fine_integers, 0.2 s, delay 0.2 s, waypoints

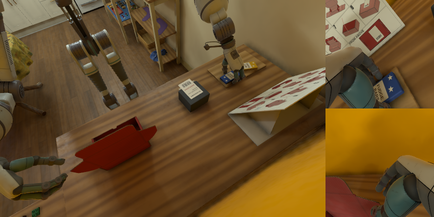R 689 -268 218, 3 71 -70, 100 -6 -1, 34, tips 21 31 153, 30 85 154, 5 85 155. L 601 601 31, 0 16 -99, -100 1 0, 56, tips 21 -19 153, 30 -99 155, 5 -91 155. Base. Camera 952 35 688, -49 18 -85, 50 86 -11
68907,-26803,21751,-18085,-17060,-7529,3376,2136,3090,15348,2995,8520,15436,545,8493,15456,60111,60139,3077,-21256,21509,1668,5606,2114,-1854,15334,2971,-9864,15484,537,-9136,15517,0,0,0

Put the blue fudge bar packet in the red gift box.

68909,-26787,21750,-18072,-17047,-7477,3445,2152,3094,15350,2997,8516,15438,547,8495,15453,60059,60134,3078,-21249,21503,1652,4106,2114,-2154,15334,2971,-9564,15484,537,-9036,15417,32,3,2
